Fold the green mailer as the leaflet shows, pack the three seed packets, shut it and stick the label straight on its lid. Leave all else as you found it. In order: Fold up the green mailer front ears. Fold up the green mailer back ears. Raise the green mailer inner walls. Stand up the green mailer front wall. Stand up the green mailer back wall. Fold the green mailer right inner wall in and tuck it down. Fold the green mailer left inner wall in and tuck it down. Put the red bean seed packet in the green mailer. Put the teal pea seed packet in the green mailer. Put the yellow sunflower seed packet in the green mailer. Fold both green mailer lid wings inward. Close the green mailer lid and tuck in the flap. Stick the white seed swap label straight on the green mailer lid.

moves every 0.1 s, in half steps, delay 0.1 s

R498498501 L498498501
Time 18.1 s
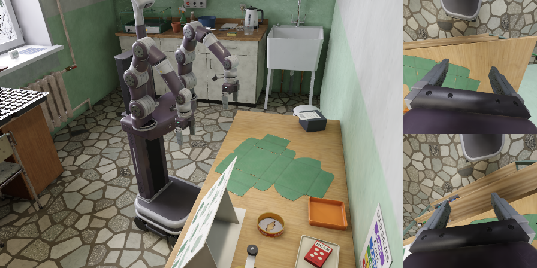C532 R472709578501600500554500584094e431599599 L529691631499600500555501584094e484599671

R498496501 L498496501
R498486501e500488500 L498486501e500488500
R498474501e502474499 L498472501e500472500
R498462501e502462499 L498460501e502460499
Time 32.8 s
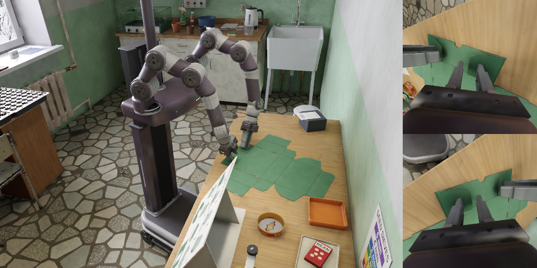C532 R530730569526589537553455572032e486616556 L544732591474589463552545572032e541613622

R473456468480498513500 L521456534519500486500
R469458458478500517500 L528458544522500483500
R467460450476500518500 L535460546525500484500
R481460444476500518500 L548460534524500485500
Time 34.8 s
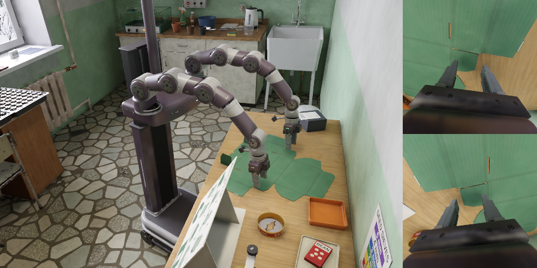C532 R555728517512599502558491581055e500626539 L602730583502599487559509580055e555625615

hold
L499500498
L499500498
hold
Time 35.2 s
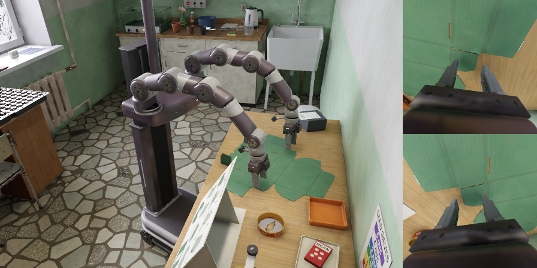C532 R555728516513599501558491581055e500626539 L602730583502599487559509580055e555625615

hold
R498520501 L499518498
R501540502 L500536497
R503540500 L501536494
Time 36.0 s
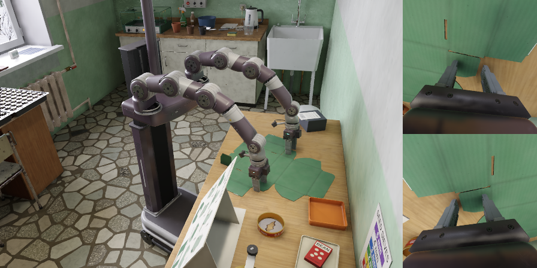C532 R556735517513599501558492581056e501633539 L602737582502599487559509580055e555633614

R508506517 L492500489
R508506514 L495500494
L498500497500502500500
hold
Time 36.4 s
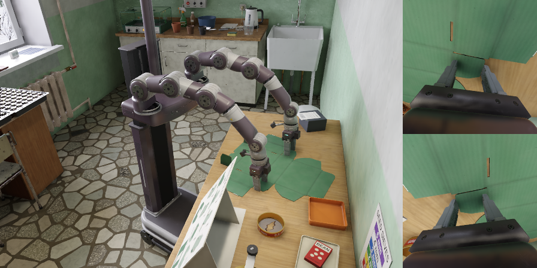C532 R557735518512599500558493581058e501634541 L601737580503599488559508580057e554633612

R502506509505500496507
hold
L495500496
R503504510 L494500495
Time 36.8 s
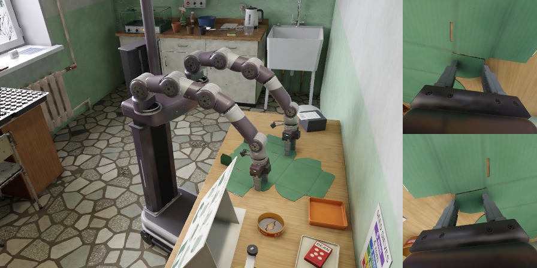C532 R557735518512599500558493581058e502634541 L601737580503599488560508580057e554633612

R504502512 L492500493
L492500493
L492500493497500502507
hold
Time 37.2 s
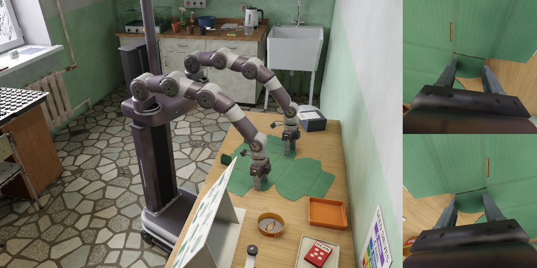C532 R557735518512599500558493581059e502634541 L601737580504599489560507580058e554632612

hold
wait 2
R502494509 L494492495
R500484507 L494482495
R506464511503500498500 L490464490
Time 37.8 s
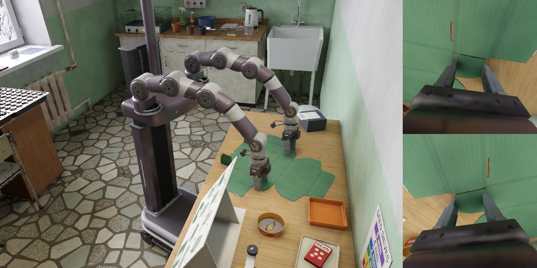C532 R557735518512599500558493581058e501633541 L601736579503599488560507580058e554632612

R508450517502500499510 L486452488498500501510
R510448520 L482448483
R511456522502500499493 L481458482498500501500
R497484500510500493500 L498484501490502507490
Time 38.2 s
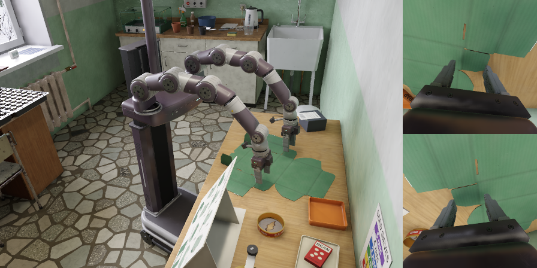C532 R560725522513599501558491581063e502626542 L598727576503599487560509580065e552624611

R479516476519498488500 L518516527482502513500
R476536468524496485500 L522536533478502517500
R482538476522498483500 L516540525479502516500
R491522494518500487500 L502522509483502510500
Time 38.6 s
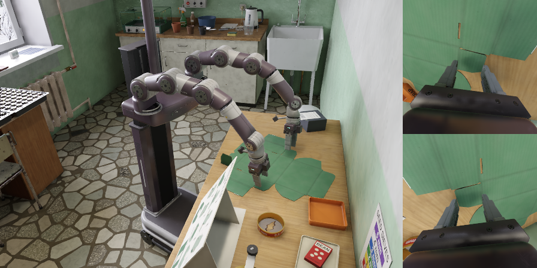C532 R557729518522597515555476580055e499627536 L601731580493596475559525577055e556628617

R504498512510500490500 L487498490488502507500
R510478520508498491500 L482476483490502507500
R510468520510498493500 L482466483490502507500
R512464519511498492500 L482464483489500508500
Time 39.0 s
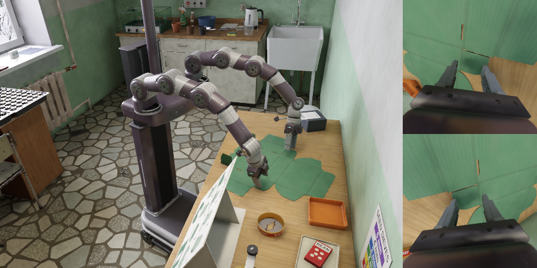C532 R558728520528593523552465578055e497629533 L600730578486593466558535573055e558633620

R514464522511498492500 L482466479489500508500
R516468525508500494500 L478470474492502506500
R517474530505500496500 L476474471495502504500
R518484531505500496500 L476482471495500504500
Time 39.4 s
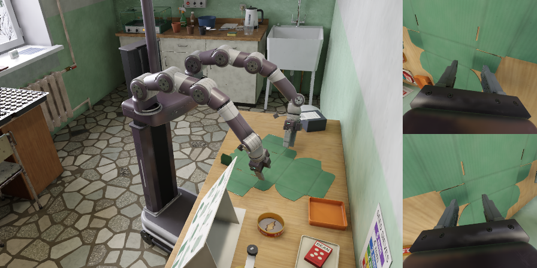C532 R562722525532590529550458575055e496625534 L596724573482590460557543570055e557628619

R520490530505500496492 L476488471495500504492
R520500530505498496500 L476500471497502502500
R520506530503498498489 L477508470497500502490
R519516528 L477516472
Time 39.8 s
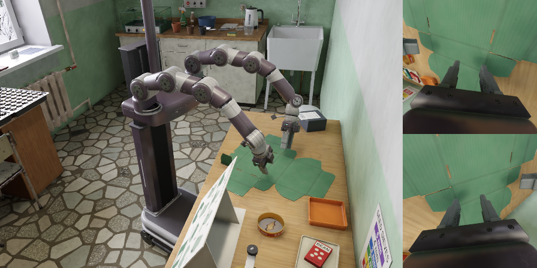C532 R566721531534588532548454575038e498626537 L591723567480588458556546569038e555626616

R519522528502500499494 L477522472498500501494
R516528528 L478528474
R514530522 L482530479
R509530516 L485530484
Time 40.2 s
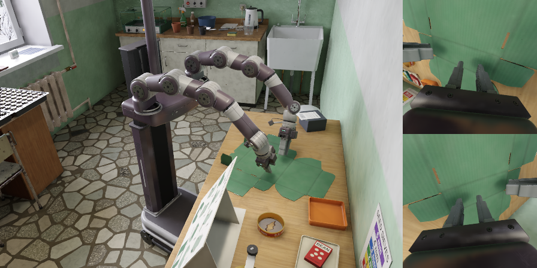C532 R571726537534588533548453574032e501632540 L587728561479588457555547569032e554630612

R504526509 L492526489499500498500
R500516507 L494516495
L496502501
R494482495495502504500 L502480506505500496500
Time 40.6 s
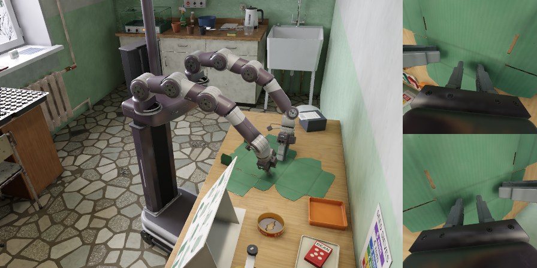C532 R572731539534588533548453574032e502638542 L586733559479588457556547569032e553635611

R488464487490502507500 L507464512510498493500
R480454477483502510500 L514456525516498488500
R473456468479502516500 L521456534521498484500
R466458458478502517500 L530458543522498483500
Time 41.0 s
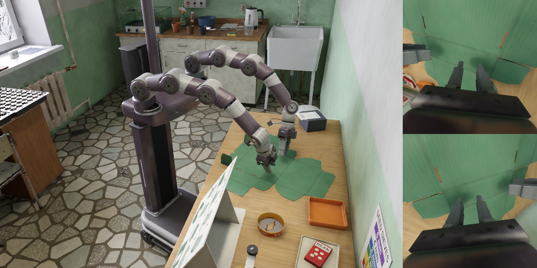C532 R569724535530592524552463577032e502630542 L588726563485592465558537573032e552627610

R460462453478502517500 L533460550524496485500
R452460456479502518500 L527458560524496485500
R442458459480502520505 L519458568525498486505
R425470464488502517500 L510470580520500493500
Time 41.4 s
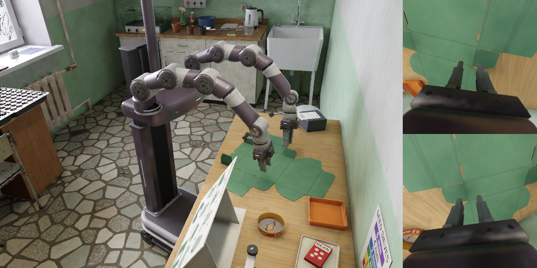C532 R561716526518598509557482580032e500618543 L595718574497598480559518579032e551616612

R410486467494500512512 L504486592514500499515
R406502468498500511500 L500502597511500502500
R407514472500500510508 L498514597510500503508
R412532479500500507500 L494532589507500502500
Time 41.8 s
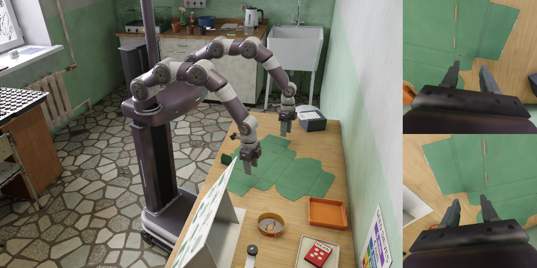C532 R543714519510599505558490581055e495608540 L596716593498599489559510580055e552609619

R417548482502500506500 L491548582505498504500
R422556486502500506500 L489558578
R429554488 L490556570502500503500
R454534495501500502500 L491534544
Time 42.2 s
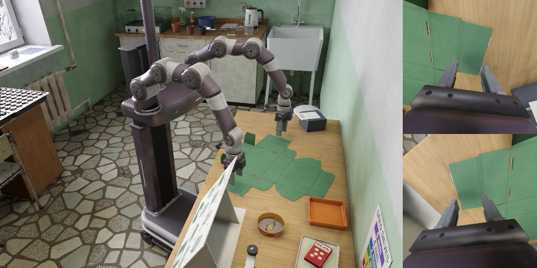C532 R526725515506600507558491581055e490609534 L594727610495600492559509581055e555613627

R482510499501500502500 L495510516
L497498502502500499500
hold
hold
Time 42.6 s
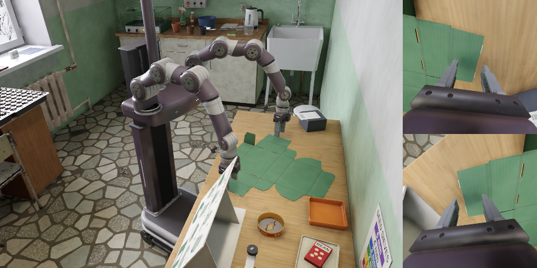C532 R522728515505600507559491581055e489611532 L594730614495600493559509580055e557615630

hold
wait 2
L498496501
hold
hold
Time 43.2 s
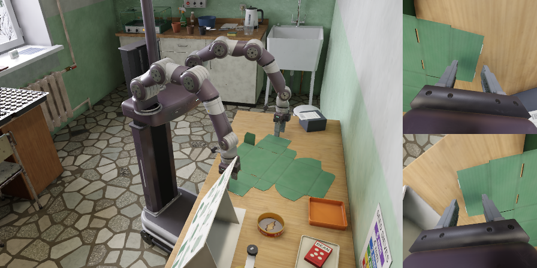C532 R522728515505600507559491581055e489611532 L594730614495600493559509580055e557615630

hold
R536500501 L508498464
R572500503499500498500 L519498428
R589500506 L524500415499500498500
R591500504499500498500 L524500415
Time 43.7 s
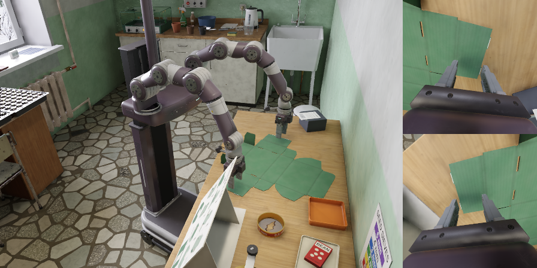C532 R530728515505600507559491581055e492615533 L596729607495600493559509580055e557618626

R589498506 L522498416
R585502506 L519500418499498498500
R569524506499500496500 L515522434
R548544504 L510544453499500498500
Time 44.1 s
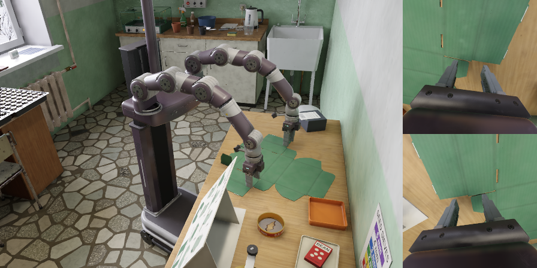C532 R549728516505600506559492581055e499626537 L601730588496600493559509581055e556627616

R524540505 L505542476
R507526502499500498500 L500526493
R498508501 L498508501
L496506501
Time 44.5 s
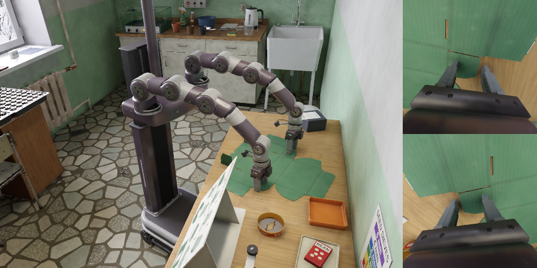C532 R556735517506600506559492581055e501639539 L603737582496600493559508581055e555638613

hold
hold
R503504508 L491504494
R508502514 L487502490
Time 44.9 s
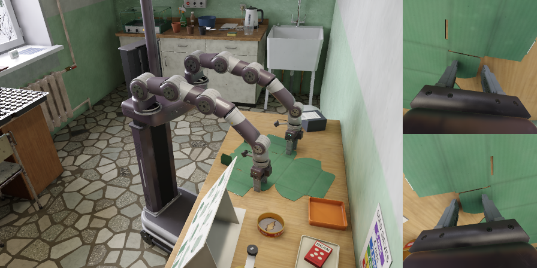C532 R556735517506600505559492581055e501639539 L603738582497600493559508581055e555639613

R509502516 L485500486
R507502512 L489500488
R503502510
hold
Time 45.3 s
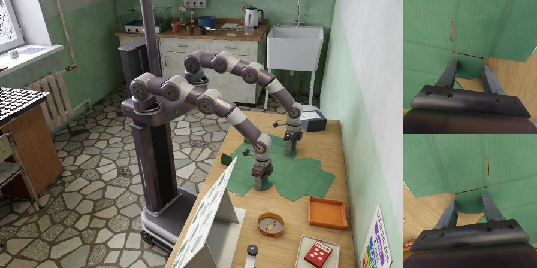C532 R558735518506600505559493581057e502640540 L601738580497600493559507581057e554638612

L493500498
hold
R503500508
R502496506 L493496498
R501488504503500498507 L493488498
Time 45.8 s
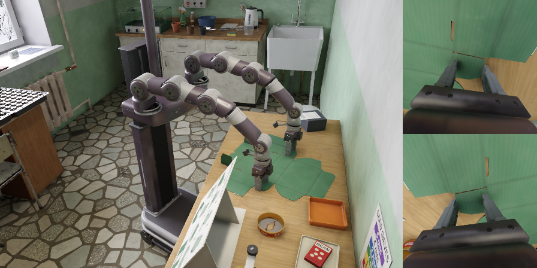C532 R558735518505600504559493581058e502640540 L601738580497600493559507581057e554638612

R500480507 L492480496
R503472510 L490474493
R505466514 L484466489
R509460518 L484460485
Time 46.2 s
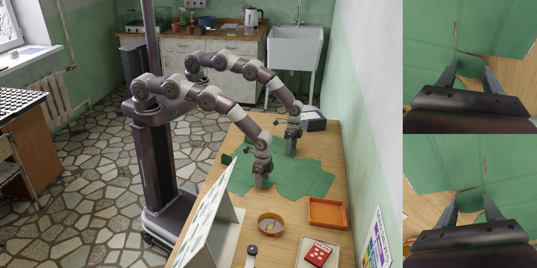C532 R558731519506600505559493581058e502636540 L601733579497600493559507581058e554634611

R515460526502500496500 L479462478496500501500
R517466530501500494500 L476468475494500499500
R511480522 L481482482
R503494508502500499510
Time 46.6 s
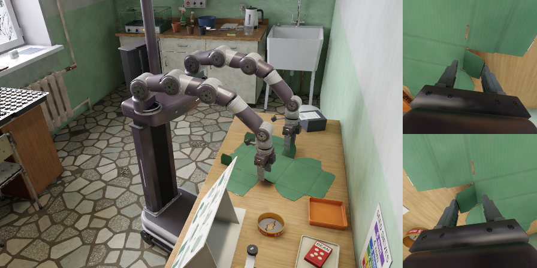C532 R561723523508600504558492581055e503629543 L598726575498600491559508581055e552626610

R498498501
hold
R496496501502500499489
hold
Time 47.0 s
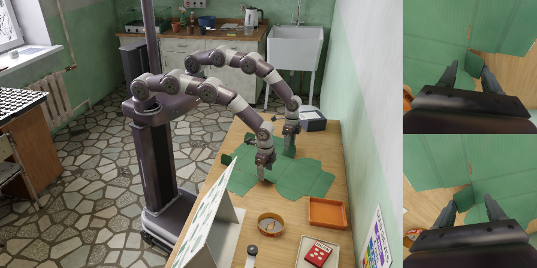C532 R561723524508600505559491581066e503628543 L598726575498600491559509581055e552625609

hold
L497496500
hold
R498498501
